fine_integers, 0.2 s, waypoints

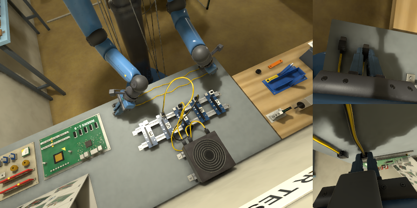R 387 -276 28, 0 -69 -72, 100 -1 1, 15. L 389 293 28, 1 53 -85, 100 -1 0, 15. Base. Camera 762 -170 777, -39 11 -91, 41 91 -7
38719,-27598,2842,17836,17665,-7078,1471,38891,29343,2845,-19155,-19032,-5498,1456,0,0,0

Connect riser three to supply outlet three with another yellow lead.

37318,-27359,5736,18298,17274,-6417,0,37343,29130,5716,-19496,-18661,-5536,0,-8,-3,-4
